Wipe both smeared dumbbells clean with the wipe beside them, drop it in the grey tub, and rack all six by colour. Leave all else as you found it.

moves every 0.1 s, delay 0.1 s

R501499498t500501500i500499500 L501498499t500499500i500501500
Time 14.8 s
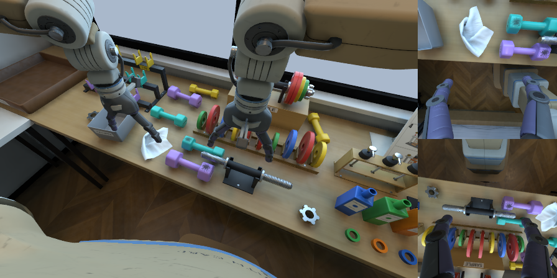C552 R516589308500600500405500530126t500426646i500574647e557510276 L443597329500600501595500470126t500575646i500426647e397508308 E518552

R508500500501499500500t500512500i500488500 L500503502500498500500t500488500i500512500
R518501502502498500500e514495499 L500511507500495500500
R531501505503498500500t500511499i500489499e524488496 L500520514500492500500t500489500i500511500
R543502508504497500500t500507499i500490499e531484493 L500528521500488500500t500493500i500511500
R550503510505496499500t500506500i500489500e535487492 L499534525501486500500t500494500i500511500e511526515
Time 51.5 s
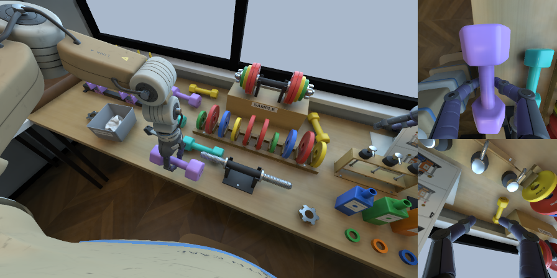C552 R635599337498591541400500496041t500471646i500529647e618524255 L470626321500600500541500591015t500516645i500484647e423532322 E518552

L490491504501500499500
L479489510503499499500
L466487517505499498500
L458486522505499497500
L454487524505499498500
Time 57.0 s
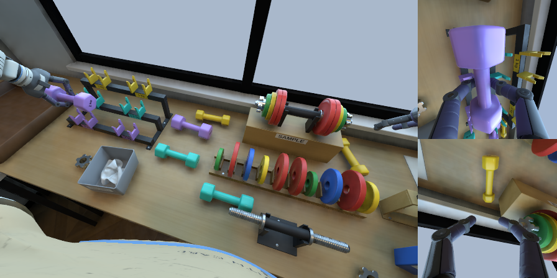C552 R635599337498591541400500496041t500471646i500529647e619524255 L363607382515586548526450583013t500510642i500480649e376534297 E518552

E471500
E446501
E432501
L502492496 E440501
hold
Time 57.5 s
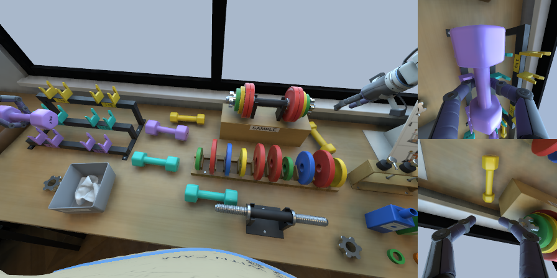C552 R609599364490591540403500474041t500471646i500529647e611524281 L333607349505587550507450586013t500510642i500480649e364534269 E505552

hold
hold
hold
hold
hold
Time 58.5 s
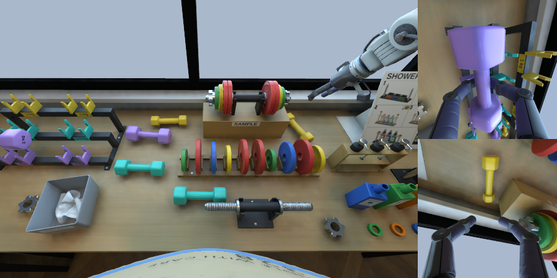C553 R596599374486591538406500466041t500471646i500529647e605524291 L322613334504586550500450586013t500509642i500480649e361536259 E500552

L501521495
L502514495
L502509495
L503508495
L502507496
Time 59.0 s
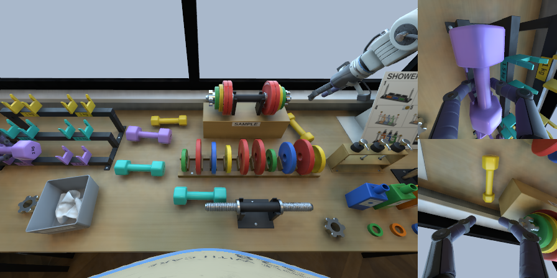C553 R596599374486591539406500466041t500471646i500529647e606524291 L322626333508586550501450587013t500509642i500480649e366548266 E500552

L502510497t500483491i500540478
L503506496t500494497i500515495
L504499494500500500500t500501500i500498500
L503498493t500503500i500495501
L503499491t500505500i500493500
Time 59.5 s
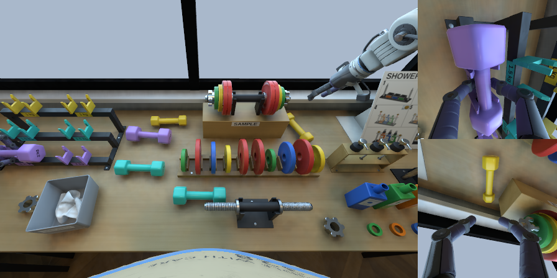C552 R596599374486591538406500466041t500471646i500529647e605524291 L321631333508586551501449586015t500511643i500480648e368554268 E500552

Lt500516502i500487499
Lt500519502i500491498
Lt500517502i500496498
Lt500505501i500500499
Lt500498501i500501500
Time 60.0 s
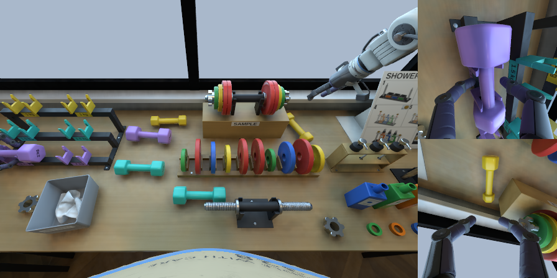C552 R595599374486591538406500466041t500471646i500529647e604524291 L321631332508586550501450586047t500533645i500470647e366553267 E500552

Li500501500
hold
L502498498
hold
L501495497
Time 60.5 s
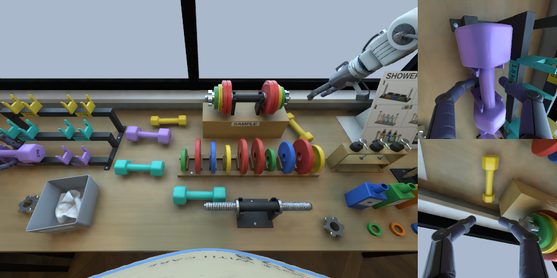C552 R595599374486591538406500466041t500471646i500529647e604524291 L321631332508586550501450586042t500529646i500471647e367553267 E500552

L500485492
L501475488
L504468487500500501500
L511464490499500501500
L523461499497501500500
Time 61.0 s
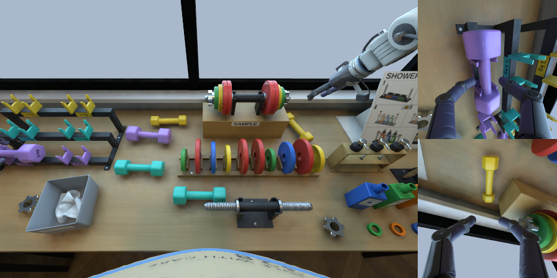C552 R595599374486591539406500466041t500471646i500529647e604524291 L321621328506586550501450586042t500529646i500471647e361543258 E500552

L535463506496501500500
L545474510495501500500
L551486511495501500500
L555493512495501501500
L554497511496501501500
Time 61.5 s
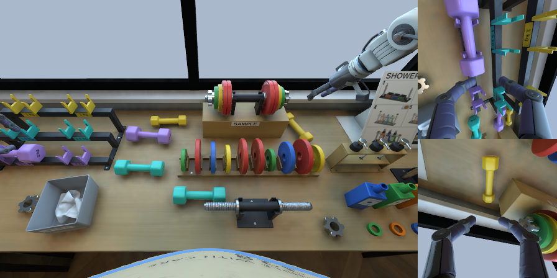C552 R595599374486591538406500466041t500471646i500529647e604524292 L343608332506590543503456590042t500529646i500471647e357534251 E500552

L554498512496501500500
L555499511496501500500
L555498512496501500500
L554498511496501500500e516491531
L555499511495501501500
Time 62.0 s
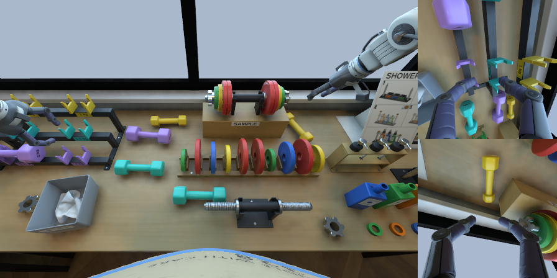C552 R595599374486591538406500466041t500471646i500529647e604524291 L372608339505593537504463593042t500529646i500471647e361533259 E500552

L554499512496501501500
L553502513496501501500
L553506514496501501500
L551510515496501501500
L549513517496501500500
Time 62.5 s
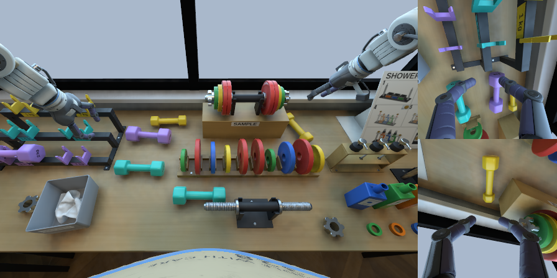C552 R595599374486591538406500466041t500471646i500529647e604524291 L401610347503596529507471596042t500529646i500471647e373530278 E500552

L547517518496500500500
L545519518497500501500
L544520518497501501500
L541519516497501501500
L531514512498501501500
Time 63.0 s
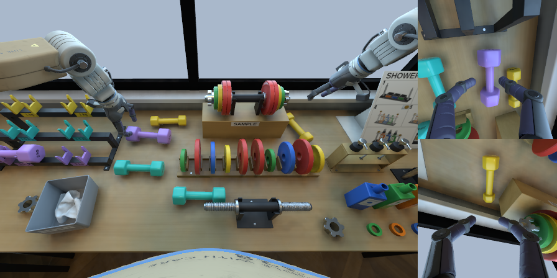C553 R595600374486591539406500466041t500471646i500529647e604524291 L426621357502598521508479597042t500529646i500471647e398535296 E500552

L520508508
L508503503500500500500
L501500499
hold
hold
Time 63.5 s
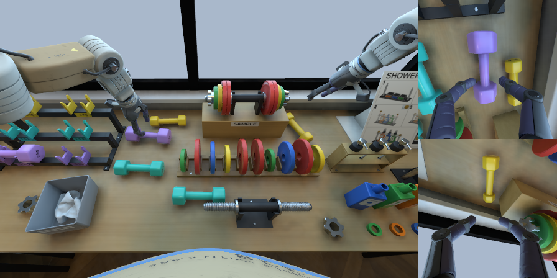C553 R595599374486591539406500466041t500471646i500529647e604524291 L434625361502598519509481598042t500529646i500471647e412538300 E500552

hold
hold
L499498497
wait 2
L498507497t500498500i500502500
L497516497t500496499i500506499
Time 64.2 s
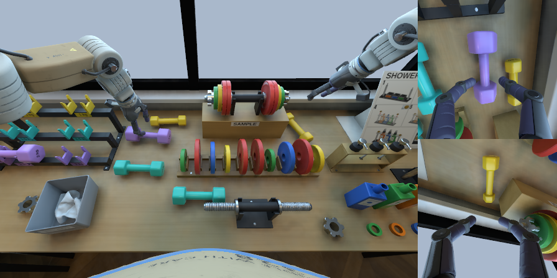C553 R595600374486591538406500466041t500471646i500529647e604524291 L434625361502598519509481598042t500529646i500471647e412538300 E500552

L497521498t500487497i500519495
L498523498t500495499i500507499
L499521499t500502501i500497501
L499517500
L500513501
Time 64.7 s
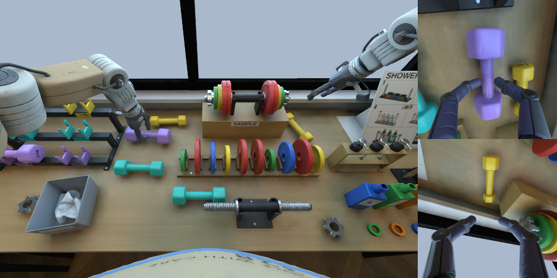C553 R595600374486591538406500466041t500471646i500529647e604524291 L433636361502598518509481598025t500522645i500481645e414546300 E500552

L499511500
L500505499501501500500t500501500
hold
L498499497
Lt500495500i500504500
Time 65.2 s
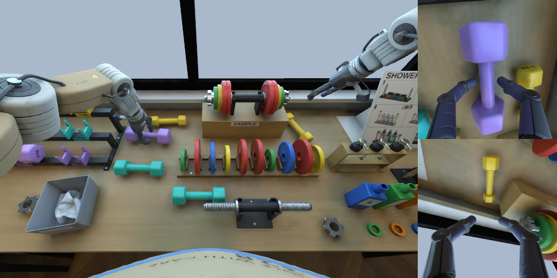C553 R595600374486591538406500466041t500471646i500529647e604524291 L433641362502598519510481598036t500526646i500475646e418549300 E500552

hold
Lt500495500i500505500
Lt500495500i500504500
Lt500495500i500504500
Lt500495500i500504500
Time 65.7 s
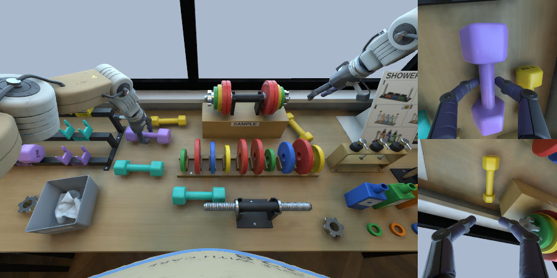C553 R595600374486591538406500466041t500471646i500529647e604524291 L433642362502598519510481598025t500521646i500479646e418550300 E500552

Lt500501500i500504500
Lt500499500i500501500
Lt500487495i500517493
Lt500474488i500533483
Lt500467481i500543472
Lt500469482
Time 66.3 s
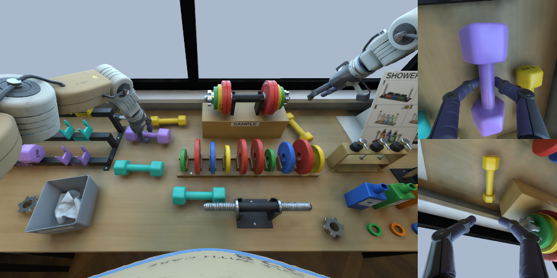C553 R595600374486591538406500466041t500471646i500529647e604524291 L433642362502598519510481598016t500516646i500484646e418550300 E500552

Lt500469482
hold
hold
L500488497
L500479497
L500467498
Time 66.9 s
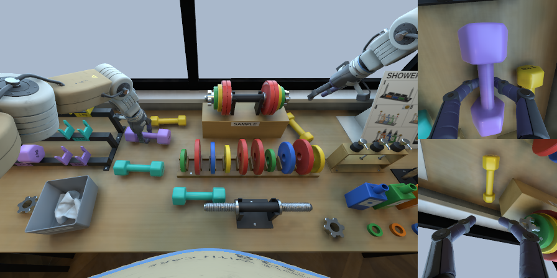C553 R595599374486591538406500466041t500471646i500529647e604524290 L433641361502598518510481598015t500514645i500483647e418549300 E500552

L500460498i500544470
L500458497
L500467496
L500480497
L500490497
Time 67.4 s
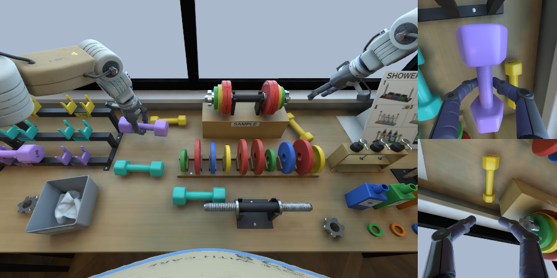C553 R595599373486591539406500466041t500471646i500529647e605524290 L433626361502598520510480598015t500513644i500482647e412540300 E500552

hold
hold
L494485488500499500500
L487477478501499500500
L479469469502499500500e457479486
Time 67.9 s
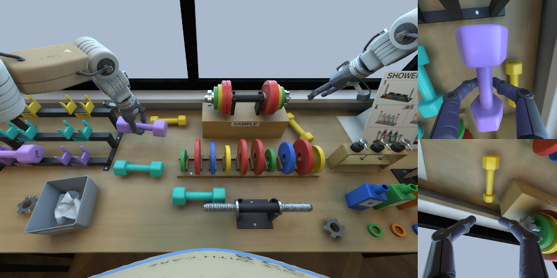C553 R595600373486591538406500466041t500471646i500529647e604524290 L431624358501598520509480598015t500513645i500482647e409538299 E500552

L476464462503498499500
L473462459503498499500
L472463461502498499500
L467466462502498500500e463485469
L462472464502498500500e465485465
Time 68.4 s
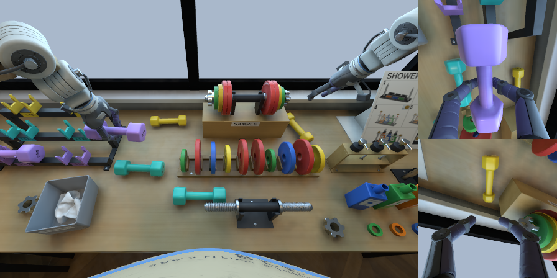C553 R595599374486591538406500466041t500471646i500529647e605524290 L418609340502596527505473596015t500513644i500482647e383529286 E500552

L457482467502498500500e465495461
L453490473503498499500e468504459
L450500482503498500500e474509462
L450507492503498500500e481512468
L453514503503498500500e489514480
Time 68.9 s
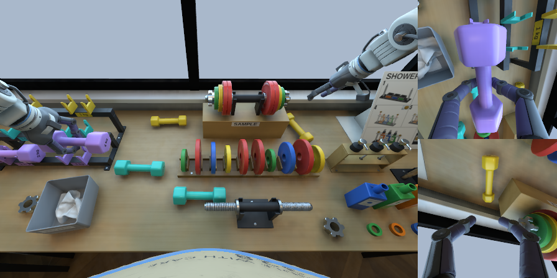C552 R595599374486591538406500466041t500471646i500529647e605524291 L393606327501595533502467595014t500511644i500481648e364529263 E500552

L458517511503498500500e495512491
L468514512503499500500e500506499
L479509508502499501500
L492499504
L499494500501500500500
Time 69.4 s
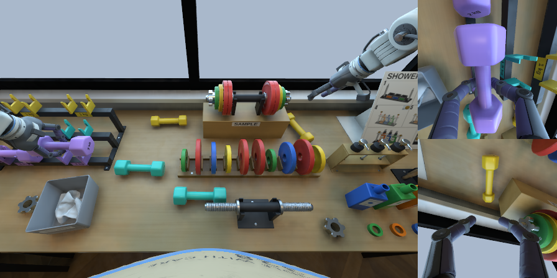C553 R596599374486591538406500466041t500471646i500529647e605524291 L374617332500593536499464593014t500511644i500480648e360535256 E500552

L503491499
hold
L502493499
L502498500500501498500
L502504501500502497500
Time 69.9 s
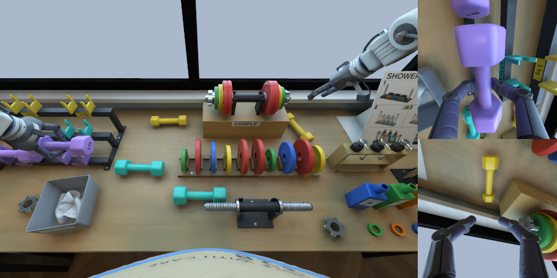C553 R596599374486591538406500466041t500471646i500529647e605524291 L374618333501593537499463593014t500510643i500480648e360535256 E500552

L502508500500502497500
L502508500
L502508498
L501507498
L501507498
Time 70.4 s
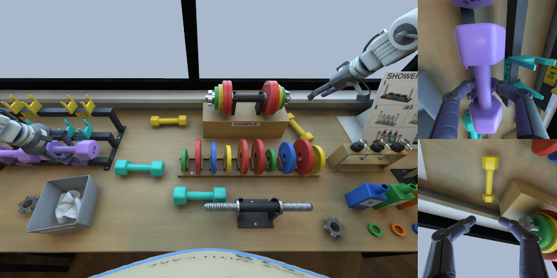C553 R596599374486591538406500466041t500471646i500529647e605524291 L375626334505593537500463593014t500510643i500480648e361538257 E500552

L501510498t500481490i500538479
L501504498t500493497i500515495
L501497497t500501500i500499500
L501498494t500503500i500497500
L501498493t500505500i500496499
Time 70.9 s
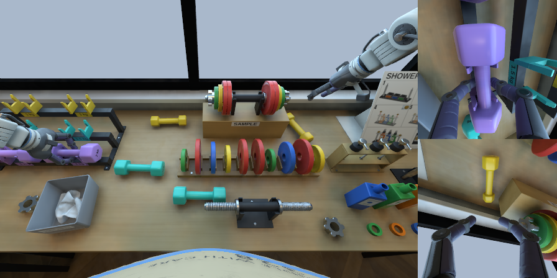C552 R595599374486591539406500466041t500471646i500529647e604524291 L374630334505592538500462593018t500512644i500477649e361540259 E500552

Lt500515501i500491498
L500499496499500500500t500518501i500493498
Lt500514501i500496499
Lt500505501
Lt500499501i500501500
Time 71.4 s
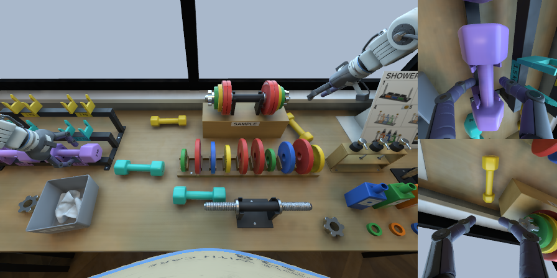C552 R595599374486591538406500466041t500471646i500529647e604524291 L374630333505593537500463593045t500531645i500470646e360540258 E500552

hold
L502498498
L502498499
hold
hold
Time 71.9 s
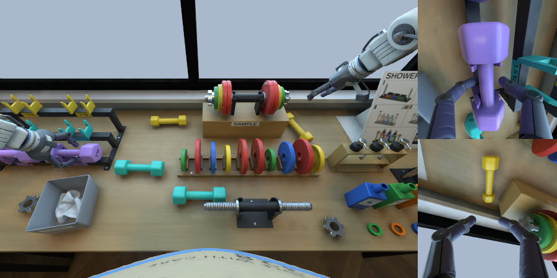C552 R595599374486591538406500466041t500471646i500529647e604524291 L374630333505593537500463593042t500529646i500471646e360540259 E500552

hold
L501489495
L500479492
L501471490
L504469489499500500500
L516469489496500500500
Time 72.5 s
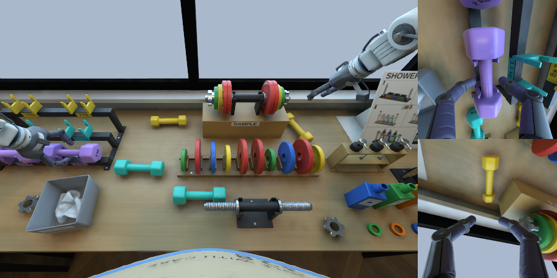C552 R595599374486591538406500466041t500471646i500529647e604524291 L374623330505593537500463593042t500529646i500471646e359538254 E500552

L528472489493501501500
L537482483492501501500
L543492476492500501500e509491519
L545499476492500501500e513490525
L547502479491501501500
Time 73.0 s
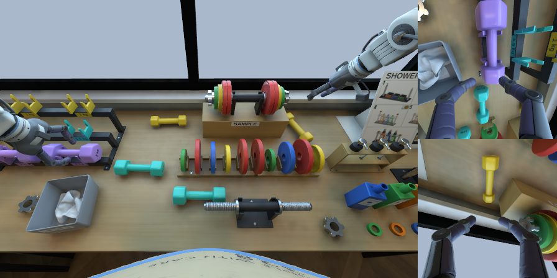C552 R595600374486591538406500466041t500471646i500529647e604524291 L389612322504596528501472596042t500529646i500471646e360533258 E500552

L548507487491501501500
L549510496491500501500e533492547
L548514505491500501500e540495549
L546517511492501501500e545501546
L543518514492501501500
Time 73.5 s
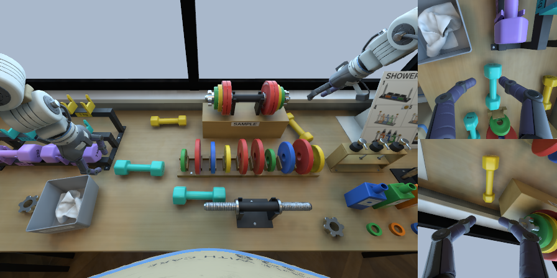C552 R595600374486591539406500466041t500471646i500529647e604524291 L415617317501599512502488599042t500529646i500471646e374529280 E500552

L540516515493501500500
L531512512495500500500
L520508507498500500500
L510504503499500500500
hold
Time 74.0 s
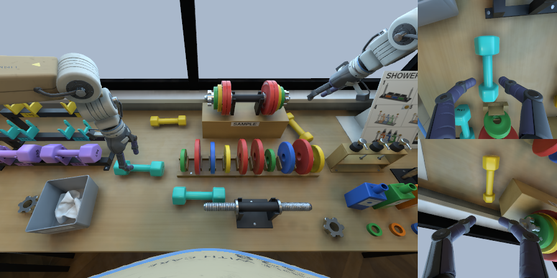C553 R595600374486591539406500466041t500471646i500529647e604524291 L433626324500600500503500600042t500529646i500471646e395533294 E500552

hold
hold
hold
hold
hold
L498499499
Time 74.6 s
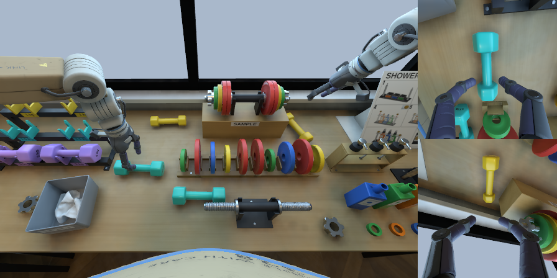C552 R595600374486591538406500466041t500471646i500529647e604524291 L434626324500600500503500600042t500529646i500471646e396534295 E500552

hold
hold
hold
L499506499t500497499i500504499
L498515498t500488497i500517496
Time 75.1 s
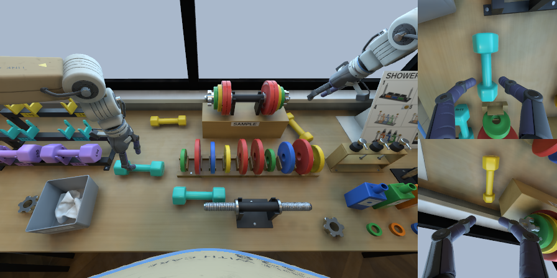C552 R595600374486591538406500466041t500471646i500529647e604524291 L434627325500600500503500600042t500529646i500471646e396534295 E500552

L497521497501501500500t500495499i500507499
L496523498t500487496i500519494
L497520499t500505502i500493502
L499517498
L500514498
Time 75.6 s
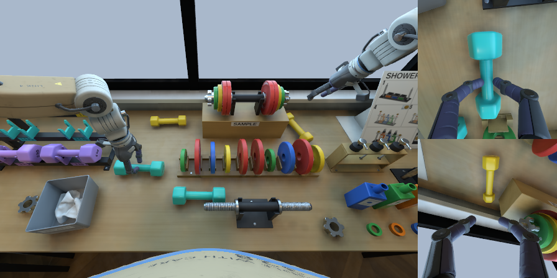C552 R595600374486591538406500466041t500471646i500529647e604524291 L433638324500600500504500600021t500521644i500483644e396540295 E500552

L500512499i500493502
L499507499i500497501
Lt500501500i500499500
hold
L500498498t500495500i500505500
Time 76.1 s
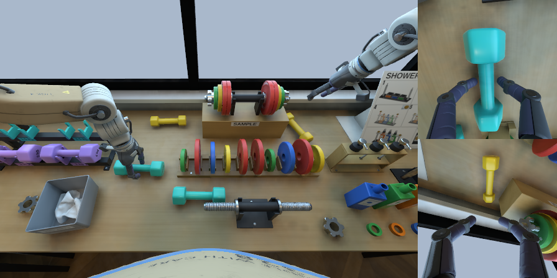C552 R595600374486591538406500466041t500471646i500529647e604524291 L433643324500600500504500600036t500526646i500474647e397544295 E500552

hold
Lt500495500i500505500
Lt500495500i500505500
Lt500495500i500505500
Lt500495500i500505500
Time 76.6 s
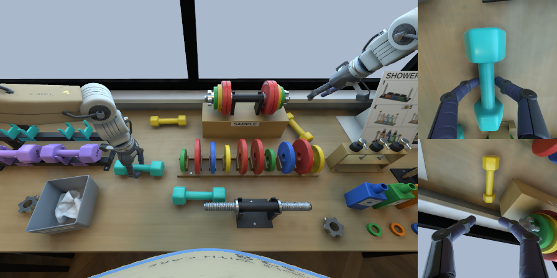C552 R595600374486591538406500466041t500471646i500529647e604524291 L433643324500600500504500600023t500520646i500480647e397544295 E500552

Lt500499500i500505500
Lt500493498i500510497
Lt500481491i500527487
Lt500470484i500540475
Lt500469481i500543471
Lt500469482i500543471
hold
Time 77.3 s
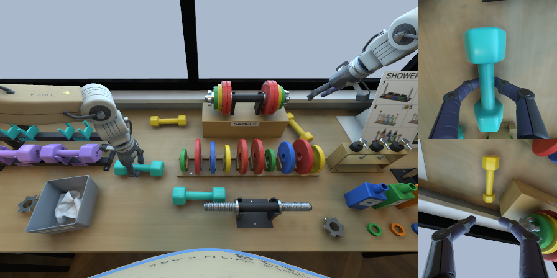C553 R595600374486591538406500466041t500471646i500529647e604524291 L433643324500600500504500600015t500515645i500484646e397544295 E500552

hold
L500488499
L500479499
L501469500
L500459499
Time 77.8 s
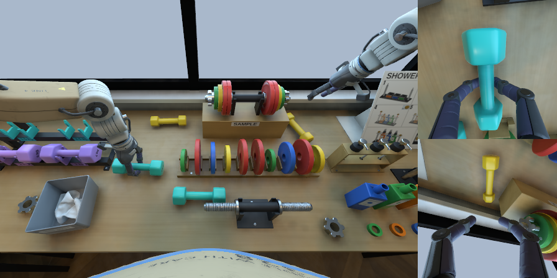C553 R595599374486591538406500466041t500471646i500529647e604524291 L433639324500600501504499600014t500515645i500484646e397542295 E500552

L500463499
Re496503504 L500474499e502486501
L500485499e502490501
Le503493501
L500494499
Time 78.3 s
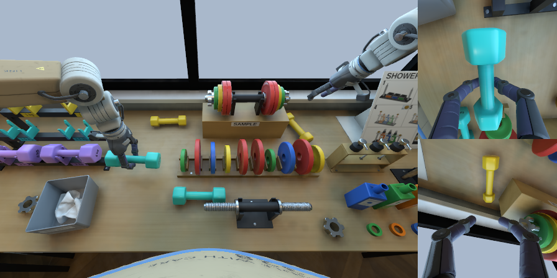C553 R595600374486591538406500466041t500471646i500529647e604524291 L433627324500600501504499600014t500515645i500484646e394534294 E500552

hold
L500492500
L495484502502500500500
L488474504504499500500
L481463507506499500500e484480489
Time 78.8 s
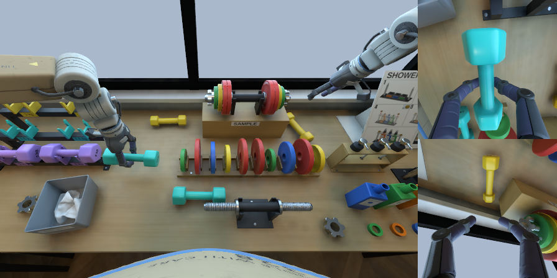C553 R595599374486591538406500466041t500471646i500529647e604524290 L431624325500600502504498600014t500515645i500484646e394532293 E500552

L476456509507499500500e484472486
L473453512508500499500e483472483
L471454512508500499500e482478481
L466460515508499499500e482485481
L461469517509499500500e482491481
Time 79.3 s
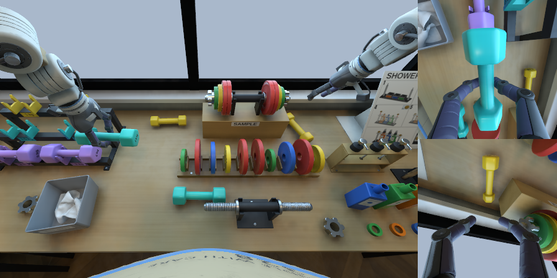C553 R595599374486591538406500466041t500471646i500529647e604524291 L417603332501599516502484599014t500515645i500484646e382520284 E500552

L457481519509499500500e483498483
L455490521508499500500e485505486
L453496522508499500500e487511489
L455501521509499500500t500471484i500544470e489512491
L455505520509499500500e491512493
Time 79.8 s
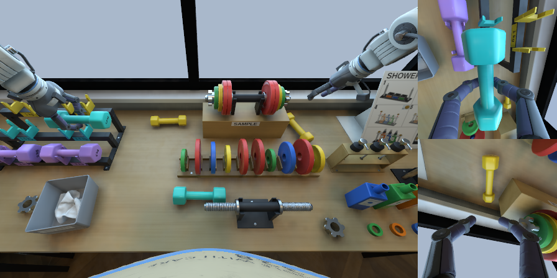C553 R595599374486591538406500466041t500471646i500529647e605524291 L392599344501595531500469595014t500514645i500483646e372521274 E500552

L459506518508500501500e495511497
L469505514507500501500e498509500
L480502510506499500500e500506502
L491498504
hold
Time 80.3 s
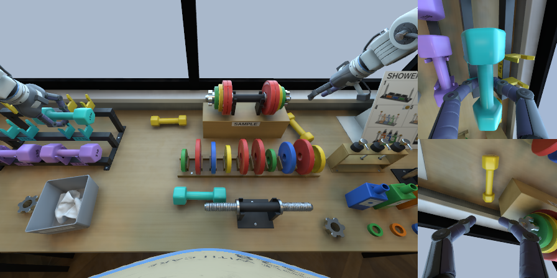C553 R596599374486591538406500466041t500471646i500529647e605524290 L374605353500591542499458591014t500514645i500483647e368527270 E500552

hold
hold
hold
L503494499t500472484i500545468
L504493499
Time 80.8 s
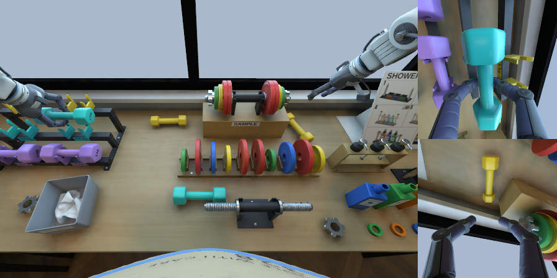C553 R596599374486591538406500466041t500471646i500529647e605524291 L374604353500591542499458591014t500514645i500483647e368527270 E500552

L504492498
L503493497
hold
hold
L499502497500502499500
L498509496500503497500
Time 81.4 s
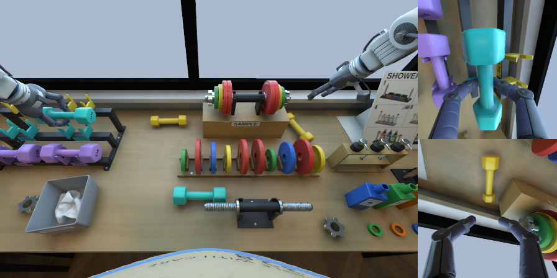C553 R596599374486591538406500466041t500471646i500529647e605524291 L375604353500591542499458591014t500514645i500483646e368527270 E500552

L498512496
L500511498500501498500
L501511498
L501509497
L502508497
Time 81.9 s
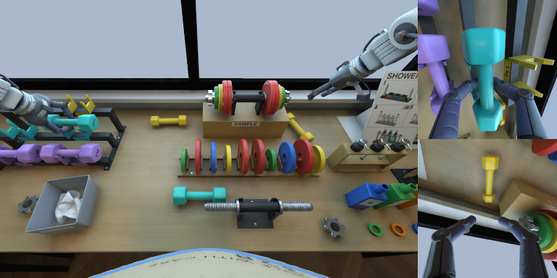C553 R596599374486591538406500466041t500471646i500529647e605524291 L374613353505591542500458591014t500514645i500483646e368531270 E500552

L501510498t500479490i500537479
L501505498t500493497i500514495
Lt500501500i500499500
Lt500503500i500497500
Lt500505500i500495500
